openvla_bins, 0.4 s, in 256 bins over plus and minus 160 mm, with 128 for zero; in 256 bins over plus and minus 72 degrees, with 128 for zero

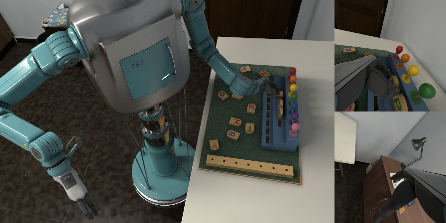R -258 281 914, 12 62 77, 52 62 -58, 96, tips 15 -12 123, 21 106 124, 4 106 125. L 499 -79 1268, 84 52 15, -25 62 -74, 21, tips 15 -21 124, 15 -71 125, 7 -45 65. Camera 1086, -12 -62 -77

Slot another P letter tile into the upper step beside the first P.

128 128 128 128 128 128 255 128 128 128 128 128 128 128 128 128 116 112 120 141 144 133 63 128 129 128 128 126 128 128 129 131
